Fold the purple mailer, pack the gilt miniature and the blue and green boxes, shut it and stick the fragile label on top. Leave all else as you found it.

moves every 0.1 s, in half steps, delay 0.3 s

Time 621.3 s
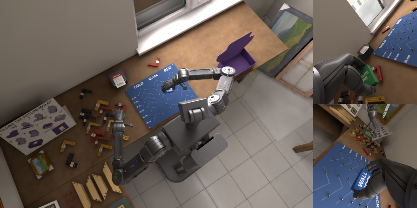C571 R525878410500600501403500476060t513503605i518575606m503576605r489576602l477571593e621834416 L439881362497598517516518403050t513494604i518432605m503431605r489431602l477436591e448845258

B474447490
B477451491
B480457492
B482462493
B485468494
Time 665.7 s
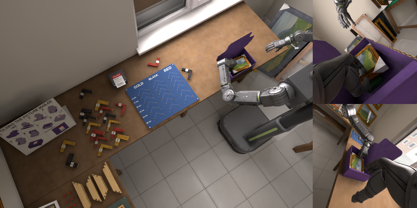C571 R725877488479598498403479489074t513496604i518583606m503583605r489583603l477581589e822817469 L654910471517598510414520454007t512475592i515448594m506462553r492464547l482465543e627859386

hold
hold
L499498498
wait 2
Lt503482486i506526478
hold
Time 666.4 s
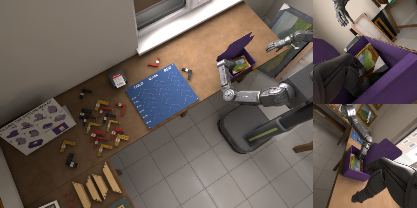C571 R725877488479598498403479489074t513496604i518583606m503583605r489583603l477581589e822817469 L654912471517598510414520453007t512475592i515448594m506462553r492464547l482465543e629860386

hold
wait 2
Lt503484491i504520486
Lt501496498i501507497
Lt500501500i500499500
Li500498500
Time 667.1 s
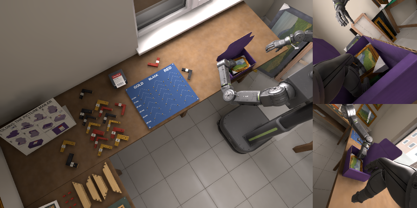C571 R725877488479598498403479489074t513496604i518583606m503583605r489583603l477581589e822817469 L654912472517598510414520453007t512475592i515448594m506462553r492464547l482465543e628860386

Lt500502500i500498500
Lt500502500i500498500
Lt500505499i499494499m500501502r500500501l500500501
Lt501506499i499492497m500501505l500501503
Lt501504499i499495498r500502505l500502505
Lt502501500i500499499m500500505r500501503l500501503
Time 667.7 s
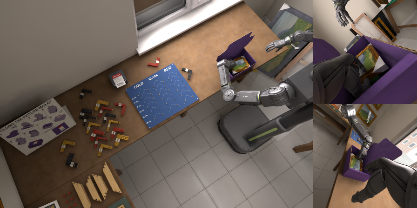C571 R725877488479598498403479489074t513496604i518583606m503583605r489583603l477581589e822817469 L654912471517598510414520453011t512478592i515445594m506462553r492464547l482465543e628860386

L501494497t501499500m500500505r500502504
L501476497r500501503l500500501
L501452497
L499416498r500500502l500500501
L495392494502498499500r500500502l501500503
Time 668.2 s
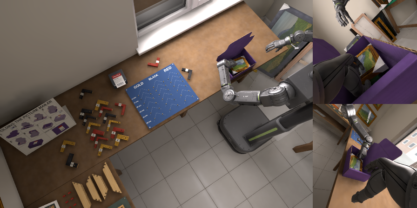C571 R725877488479598498403479489074t513496604i518583606m503583605r489583603l477581589e822817469 L654912471517598510414520453019t513482591i514439592m506463560r492466552l482467547e628860386

L485392476504488503500
L471408456506474504500l500500501
L460440439510464507500
L454470429511458506500
L450490426511456506500
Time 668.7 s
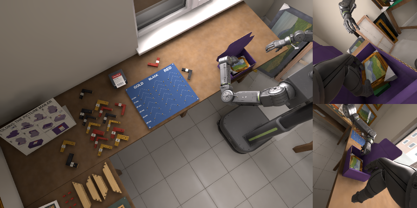C571 R725877488479598498403479489074t513496604i518583606m503583605r489583603l477581589e822817469 L653897471516598512415520452018t513482591i514439592m506463562r492467555l482467550e623857383

L449498424512454507500
L449500424512454507500
L449500424512452507500
L450500426512454507500
L454500431512458507500
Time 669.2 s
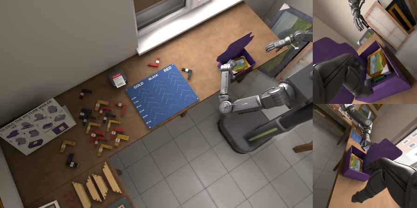C571 R724877488479598498403479489074t513496604i518583606m503583605r489583603l477581589e822817469 L644889458507597522431520431018t513482591i514439592m506463562r492467556l482467550e617853361

L470500450510470507500
hold
hold
hold
hold
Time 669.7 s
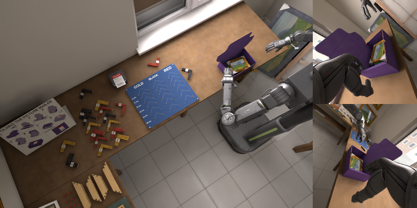C571 R724877488479598498403479489074t513496604i518583606m503583605r489583603l477581589e822817469 L634889444494595530453524415018t513482591i514439592m506463562r492467556l482467550e617846339

hold
R501494497 L501494497
R501480497e500484500 L499480498e496480502
R501462497e500466500 L499462498e496462502
R501444497e500450500 L500444500e496448502
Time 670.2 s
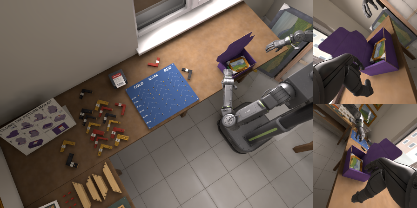C571 R724877488480598498403479489074t513496604i518583606m503583605r489583603l477581589e822817469 L633889443492595531456524414018t513482591i514439592m506463562r492467556l482467550e617845337

R501438497e500444500 L502438499e496444502
R501438497e500444500 L501438497e498444501
R499444498e498446501 L501442497e498446501
R499446498e498448501 L501446497e501448502
R500448500e498450501 L502448499e501448502
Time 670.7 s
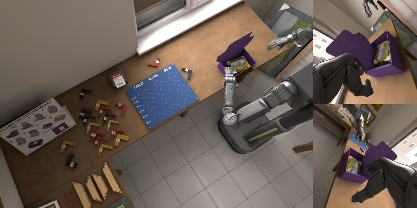C571 R724868488480598498403479489074t513496604i518583606m503583605r489583603l477581589e822810469 L633881444492595531456524414018t513482591i514439592m506463562r492467556l482467550e616838338

R502456499e498452501 L502456499e504450503
R501472497e498466501 Le504464503
L501486497
hold
hold
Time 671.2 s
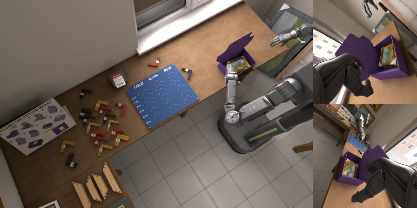C571 R724858488480598498403479489074t513496604i518583606m503583605r489583603l477581589e822799469 L633870444492595531456524414018t513482591i514439592m506463562r492467556l482467550e616827338

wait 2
Lt501501502i499498503m499500503
Lt501508509i500489510m499497517r500501510l501502504
Lt501519513i502479512m498479536r499492532l501501520
Lt499525510i503476508m498459538r498468544l498482538
Lt499520503i504486502m499452523r498447534l493452533
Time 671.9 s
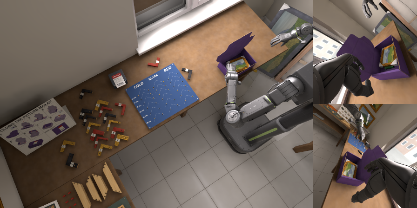C571 R724857488479598498403479489074t513496604i518583606m503583605r489583603l477581589e822797469 L633869443492595531456524414019t514482592i514438594m505463564r492467556l482467550e616824337

Lt498511499m500472507r499452514l493449515
Li501498500m500484500r500478501l497468499
Lr500490498l500486496
Lt500501500l501495498
hold
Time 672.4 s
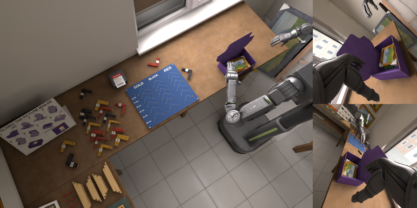C571 R724857488480598498403479489074t513496604i518583606m503583605r489583603l477581589e822797469 L633869443492595531456524414081t513509603i518413604m503416605r490416604l476422590e616824338

Rt500501500m500499500r500501500l500499500 Lt500498501m501500500r500500499l500498499
R489498505510496502500t500505500i500496500m500494500r500496500l500496502 L497492508503508505500t500489501i500506501m500506500r500506500l500502501
R468498517521488503500 L491482524506520517500t500489501i500511501m500512500r500512500l500507503
R451498527533482504500t500505500i500497500m500495500 L486472537509530524500t500494500i500512500m500512500r500511500l500508504
R440498532540478506500i500497500r500496500 L484468545512534530500t500495500i500504500m500505500r500505500l500506503
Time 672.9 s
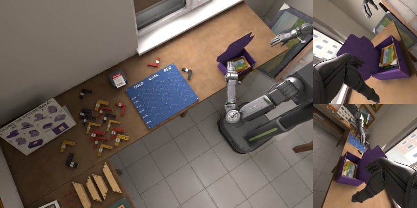C571 R724857488479598498403479489073t513497604i518583606m503582605r489583603l477580590e822797469 L633869444492595531455524414081t513509604i518411604m503411605r490411602l477413586e616824338

R436496534543476507500i500501500 L483466548514536531500r500502500
R436496534545476507500t500507500i500497500m500498500 L484466547515538533500t500487501i500504501m500502500r500501500
R436496534545476507500t499500500i500499500m500499500 L484464547513538533500t500499500i500502500m500502500
R436498534544476508500t500504500m500499500 L484466547513538532500t500493500i500504500m500503500
R438500533544476508500t500497500i500499500m500501500 L484470547514540529500t500505500i500499500m500501500
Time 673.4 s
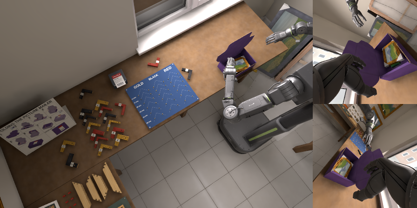C571 R714857495475595518406481471062t513503605i518579606m503576605r489577603l477577591e816805473 L630864452483590540434520427063t513497605i517422605m503422605r490423602l477422591e613824344

R438500533541474507500 L485476544512542525500t500504500i500499500
R442500532536470507500 L488482541510544522500
R448502531531464505500 L489490538508548516500
R457504527523458502500 L492498535503550512500
R466506522516454501500 L493504532502550508500
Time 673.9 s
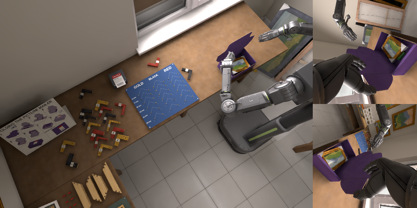C571 R700856503465585540414488450059t513504605i518576606m503576605r489576603l477577591e806814477 L626858462478582554414510450059t512496605i517425606m503425605r490423602l477423591e610823354

R472506520509452500500 L497506530501552506500
R475506518506450499500 L497506530500552504500
R475506516504450498500 L497506530500552504500
R475506516504450498500 L497508530500550504500e505490586
R475512516504452498500 L497520526500544504500e502482576
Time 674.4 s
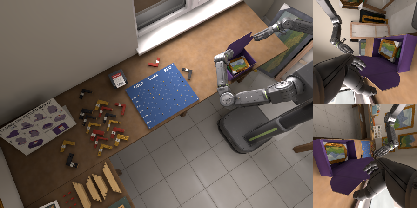C571 R692858509452579538433496425060t513503605i518576606m503576605r489576603l477577591e795818481 L625858470493579561401504484060t512497605i517424606m503425605r490423602l477423591e610825367

R477518517504454498500 L498538519499532503500e503482558
R482532513504464498500 L498554510e507494539
R489546505504476498500 L501562502501504502500e509506520
R495552498502494499500 L505550497501486502500
R497550495502510499500 L511530495501470502500
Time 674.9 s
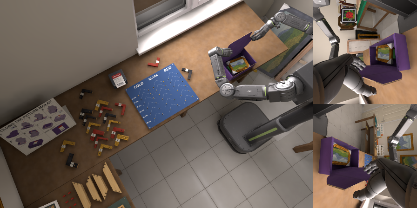C571 R687861513443579522463498407060t513503605i518576606m503576605r489576603l477577591e781821485 L625863475510579560401502514060t512497605i517424606m503425605r490423602l477423591e611823382

R500538491502524499500 L515512491501458502500e502520453
R502520486500536500500 L517502490500452500500
R503508483500544500500 L518498487500448500500
R503502479500548500500 L521498488500448500500t501494500i500502500m500502500r500505500l500505501
R502500477500550500500 L524498489500448500500t501486500i500506500m500504500r500506500
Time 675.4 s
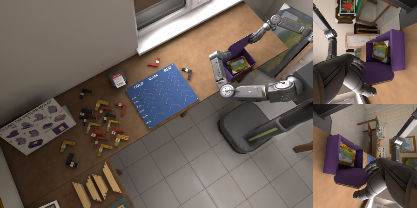C571 R685870513444579523462500408060t513503605i518576606m503576605r489576603l477577591e776824484 L626871475500580561400500500060t512498605i517424606m503425605r490423602l477423591e612825380

R502500475500550500500 L526498490500448500500t502480499i500509500m500506499
R499500474500550500500t501501500 L530498493502448499500t502488500i500505500m500503500
R496500473501550502500 L531498495502448499500t501491499i500506500m500506500r500504500l499506500
R494498472501550502500t502502500l499499500 L535498499502450499500t501496499i500505499m500507500r500509500l499511500
R491498471501550502500l498500500 L537498503502448499500t501499500i500503500m500505500r500509500
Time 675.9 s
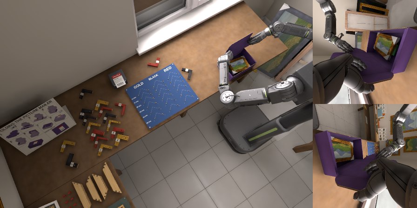C571 R686871509456580541433501426061t511502604i518576606m503576605r489576603l478578591e786825481 L629871473478580556407499464043t512486605i517431606m503430605r490429602l478426591e612826370

R486498471501550502500t503503500l498499500 L541498507503452501500t501501500
R482498471501550502500l497501500 L546496509501458502500t500502500i500498500
R478498468501546502500t503502501 L552496511501470502500t500508500i500494500m500494500r500491500l500493500
R472498464500538500500t503502501l497502500 L553496515t501514500i500489500m500488500r500486500l500487500
R478498473500526500500l497501500 L538498511500490500500t501514500m500490500r500487500
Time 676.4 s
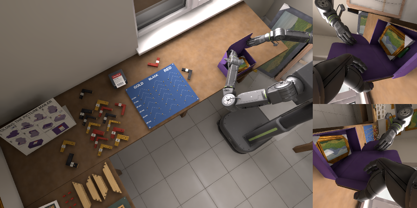C571 R685871504472579554412501453061t511503604i518576606m503576605r489576602l478576591e789828477 L635871473460580545425500434037t512485604i517436606m503436605r490439602l477437591e616832367

L520498506500496500500t502510500
Rt503502500 Ll500498499
L504500500t502500500
Rt502501500 Lt502497500
Lt502495501
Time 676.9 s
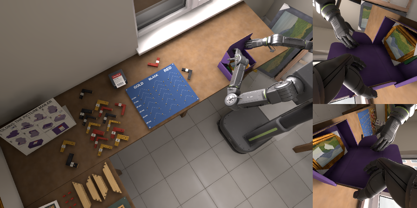C571 R681871499483579558404500472060t513503605i518576606m503576605r489576602l477576591e784837470 L643871475456580541432500427066t512503604i517425606m503425605r490424602l477423591e624840370

R501498497500500500500 L499498498t502495501
Rt501499500i500501499m500501500r500501500l499503499 Lt502497501i500497500m500497500r500497500l499495498
R497498495t501497500i500503499m500503500r500503500l499505498 L493496494502500499500
R493498490500502500500t501496500i500503500l499505498 L485492487504502498500m500497500
R490498487 L478488482505502497500
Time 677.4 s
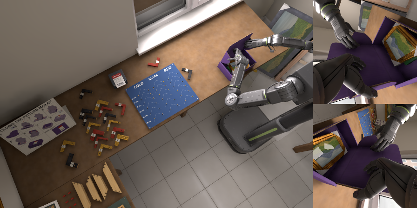C571 R681871499483579558404500472059t514504604i518576606m503576605r489576602l476577591e783838470 L643871475456580541432500427064t513501604i517425606m503425605r490424602l478425592e624840371

R490496483l500502499 L474486477505502496500t500498500
R508488494498500505500t501500501 L471480471505500491500
R536474510494498511500t500501501l501499500 L469468466504496485500t499499500
R554460517487504515500 L473460462502492477500
R560450510476512515500t500503500l500499500 L484456461499486474500
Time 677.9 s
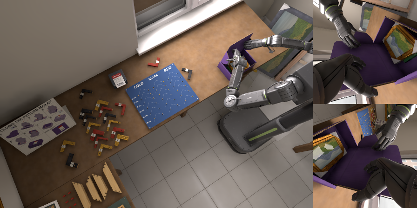C571 R680870498483579558404500472068t514498604i518579605m503579605r489579603l476582589e782839469 L639869472458580543431503428066t514500605i517422606m503421605r490421602l478423591e621838367

R554444497468518513500t500502500 L491454462495482471500
R548444489465522510500 L494456463493482470500
R536456488472518506500t499500500 L495466471493486477500
R521474493482512504500 L498480481
R509488496 L500490491499496494500
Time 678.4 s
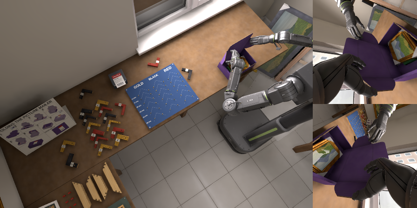C571 R689862499479585548403487479066t513500605i518579605m503579605r489579603l477577591e793833470 L635861465468586540439514422065t513499605i517422606m503421605r490421602l477423591e617832359

hold
hold
hold
hold
hold
R502500499
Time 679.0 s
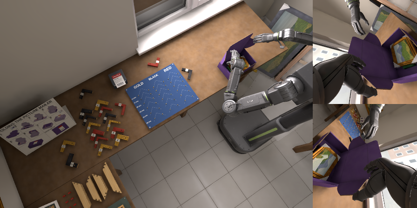C571 R693858497479589541402483488066t513500605i518579605m503579605r489579603l477577591e797831470 L635858462474589537444517419065t513499605i517422606m503421605r490421602l477423591e615830356

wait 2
R492488497493500512500t500502500i500497500m500497500r500497500l499500500 L505488506507498488500t499498500i500502500m500503500r500503500l499500500
R481476498483500525500i500499500m500499500 L511478515517498475500t500490500i500504500
R474466497478500537500t500508500i500496500m500497500l500501500 L515468522522498463500t500498500i500501500m500502500r500502500
R471464496475500540500t500501500i500498500 L515464524525498460500t500491500i500505500m500503500
R470464497475502540500t500504500i500497500m500497500 L516464525525498460500t500503500i500500499m500501500
R470464497473502541500t500498499i500501500m501500500 L516464525525498460500i500499500
R470464497474502543500i500501500 L516464525526500457500m500499500
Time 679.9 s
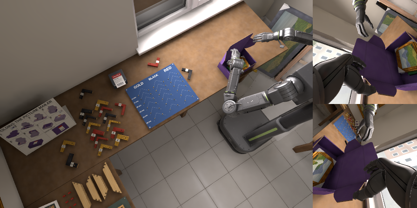C571 R690855497470589534405472489061t513503605i518577605m503577605r489576602l477576591e797831470 L637855464483589543447528420057t513494605i517425606m503424605r490424602l477425592e615831356

R468464497474502543500i500501500m500501500 L516466525526498457500
R466466503475504540500t500499500 L512466530525496460500
R464470512478506537500 L506470537522494463500
R463478530484512527500 L491478546519488474500
R463490544492516517500 L476492553511484486500
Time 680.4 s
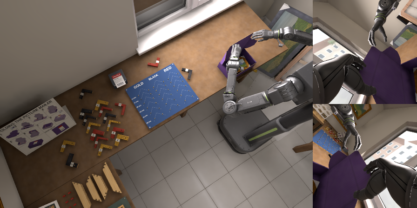C571 R683848496445581519417444498059t513504604i517576605m504576605r489576603l477578591e797832469 L641848470508581558460556427059t513496605i517424606m503425605r490424602l477425592e616832356

R470512540 L475512545506486493500
R480530529 L481530531
R489542514500496500500 L492542515500502500500
R494542507500488500500 L494544507499512503500
R498534505501478497500 L497532504500524504500
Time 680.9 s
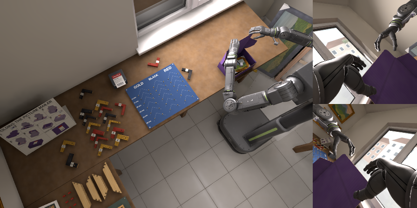C571 R675844502432572515429431510060t513503604i517576605m503576605r489576603l477578591e790836469 L639844480517572567477569432060t513496605i517424606m503424605r490424602l477425592e619835362

R501520502504468498500e476506505 L501520502502534504500
R505508487510458502500e473522489 L511508490508542507500
R512504474516454506500e477526484 L518504478511544510500
R519504465519456509500e483522483 L524504467516544515500i500501500
R522506461522456510500 L527506463517544517500
